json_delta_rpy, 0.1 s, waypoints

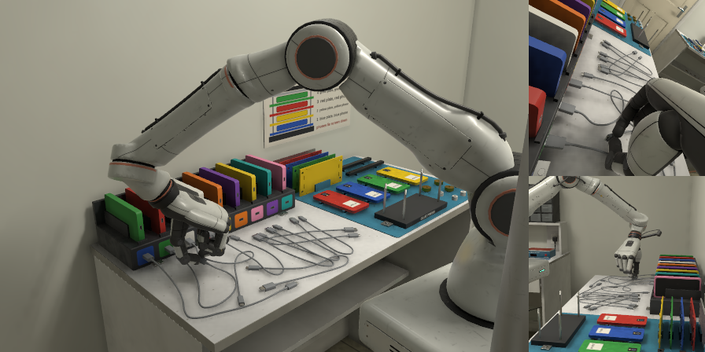R 577 274 25, 6 0 -100, -16 -99 -1, 0, tips 23 51 159, 28 69 152, 9 64 88, -14 61 79, -32 59 72. Base. Camera -317 684 572, 79 -51 -34, -55 -84 -2

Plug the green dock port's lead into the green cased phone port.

{"arm": {"position": {"x": -14.7, "y": -4.1, "z": -22.4}, "rotation": {"roll": -2.9, "pitch": 1.0, "yaw": -1.5}, "thumb": {"thumb_x": 1.9, "thumb_y": 15.9, "thumb_z": -9.1}, "index": {"index_x": -0.1, "index_y": -2.0, "index_z": 1.9}, "middle": {"middle_x": 0.0, "middle_y": 0.1, "middle_z": 0.2}, "ring": {"ring_x": -0.2, "ring_y": 0.2, "ring_z": -0.1}, "little": {"little_x": 0.6, "little_y": -0.1, "little_z": 0.1}}, "base": {"forward": 0.6, "left": -0.7, "turn_left": 0.0}}
